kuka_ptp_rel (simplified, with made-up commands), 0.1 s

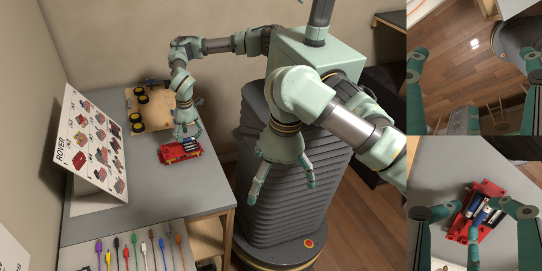R joints 80 31 -86 114 -135 112 133, 431 -107 63, -1 0 -100, -5 100 0, 50, tips 0 -30 145, 31 15 146, -31 15 146. L joints 133 72 -101 120 -117 141 -93, 333 370 313, 0 0 -100, 0 -100 0, 142, tips 0 82 147, 71 -41 147, -71 -41 147. Torso joints 329. Base. Camera 596 734 825, -20 -72 -67, -96 28 -2

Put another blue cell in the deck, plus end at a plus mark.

R: PTP_REL {A1 -0.20, A2 -0.05, A3 -0.09, A4 -0.12, A5 -0.15, A6 -0.17, A7 0.02}
R: GRIP(34.9)
